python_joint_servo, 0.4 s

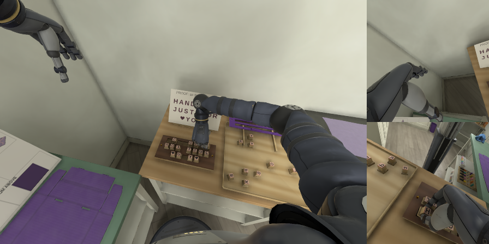R joints 65 33 -87 77 97 -97 -106, 453 -204 57, 0 -25 -97, -90 42 -11, 5, tips 15 32 124, 16 60 125, 7 45 62, -10 42 56, -22 42 51. L joints 100 46 -63 106 74 -101 53, 537 203 474, 0 0 -100, -100 0 0, 96, tips 15 12 123, 21 -106 124, 4 -106 125, -13 -107 122, -28 -104 102. Torso joints 818. Base. Camera 126 -16 665, 63 -13 -77, -21 -98 0
right.servo_j([1.136, 0.574, -1.514, 1.342, 1.692, -1.685, -1.845])
right.gripper.move(0.005)
right.move_thumb(0.015, 0.032, 0.124)
right.move_index(0.016, 0.060, 0.125)
right.move_middle(0.007, 0.045, 0.062)
right.move_ring(-0.010, 0.042, 0.056)
right.move_little(-0.022, 0.042, 0.051)
left.servo_j([1.745, 0.809, -1.107, 1.843, 1.288, -1.757, 0.933])
left.gripper.move(0.096)
left.move_thumb(0.015, 0.012, 0.123)
left.move_index(0.021, -0.106, 0.124)
left.move_middle(0.004, -0.106, 0.125)
left.move_ring(-0.013, -0.107, 0.122)
left.move_little(-0.028, -0.104, 0.102)
torso.move(0.818)
base.move(0.000, 0.000, 0.000)

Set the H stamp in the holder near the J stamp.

right.servo_j([1.120, 0.564, -1.515, 1.322, 1.688, -1.675, -1.851])
right.gripper.move(0.000)
right.move_thumb(0.016, 0.049, 0.118)
right.move_index(0.018, 0.044, 0.119)
right.move_middle(0.007, 0.045, 0.063)
right.move_little(-0.021, 0.041, 0.051)
